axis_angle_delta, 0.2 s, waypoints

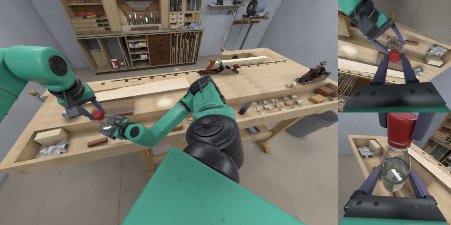R 508 -172 1039, 94 6 -35, 13 -97 18, 71. L 481 -156 1147, 18 -16 -97, 38 92 -8, 33. Camera 96 -68 1482, 35 -55 -76, -84 -54 0

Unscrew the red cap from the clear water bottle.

right position: 0.0 -0.1 0.1; rotation: -0.10 -0.25 -0.96 0.8; gripper: 6.2
left position: 0.0 -0.1 0.0; rotation: -0.21 0.16 0.96 16.1; gripper: 2.4
